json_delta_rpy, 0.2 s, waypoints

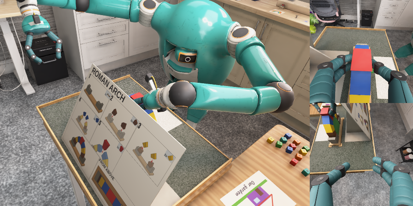R 609 -299 227, 16 57 -81, 96 -27 0, 53, tips 0 -36 145, 12 34 147, -12 35 147. L 512 55 146, -19 -75 -64, -97 26 -1, 35, tips 0 26 145, 12 -25 146, -12 -25 146. Base. Camera 995 423 648, -65 -41 -64, -58 81 8

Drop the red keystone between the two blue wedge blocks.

{"right": {"position": {"x": 0.9, "y": 0.3, "z": -0.5}, "rotation": {"roll": -0.3, "pitch": 0.2, "yaw": -0.5}, "thumb": {"thumb_x": 0.0, "thumb_y": -0.3, "thumb_z": 0.0}, "index": {"index_x": 0.0, "index_y": 0.3, "index_z": 0.0}, "middle": {"middle_x": 0.0, "middle_y": 0.3, "middle_z": 0.0}}, "left": {"position": {"x": -0.1, "y": 0.4, "z": -1.9}, "rotation": {"roll": 0.2, "pitch": 0.1, "yaw": 0.5}, "grip": 0.29, "thumb": {"thumb_x": 0.0, "thumb_y": 1.7, "thumb_z": 0.1}, "index": {"index_x": 0.0, "index_y": -1.7, "index_z": 0.1}, "middle": {"middle_x": 0.0, "middle_y": -1.7, "middle_z": 0.0}}, "base": {"forward": -0.4, "left": 0.1, "turn_left": 0.0}}
